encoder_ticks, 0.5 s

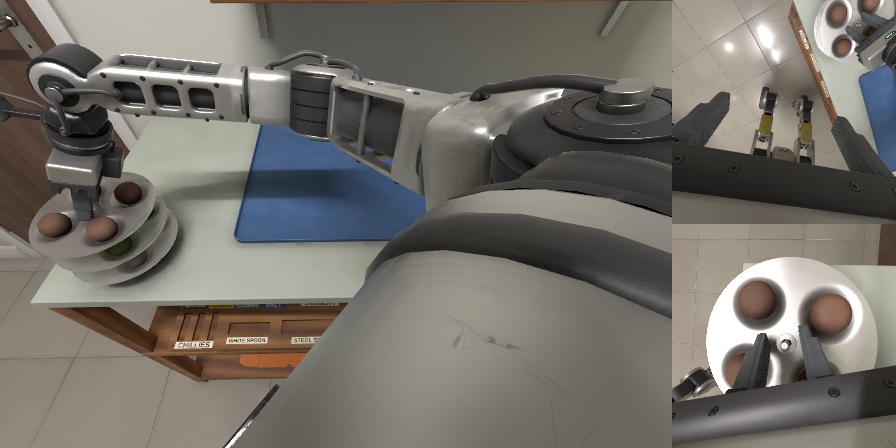R joints 71 22 -68 72 -106 71 -11, 590 -49 136, 26 39 -88, 83 -56 0, 32. L joints 141 16 -122 68 -41 98 -138, 461 108 434, 0 0 -100, 0 -100 0, 110. Torso joints 395. Base. Head -51 52. Camera 87 -58 481, 39 -48 -79, -78 -63 0
2859,2304,1279,2872,845,2855,1920,32,3652,2228,665,2826,1583,3161,477,110,395,0,0,2048,1468,2640

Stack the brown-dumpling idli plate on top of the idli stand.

2870,2390,1297,2996,849,2893,2005,32,3652,2227,665,2826,1584,3161,477,110,395,0,0,2048,1466,2639
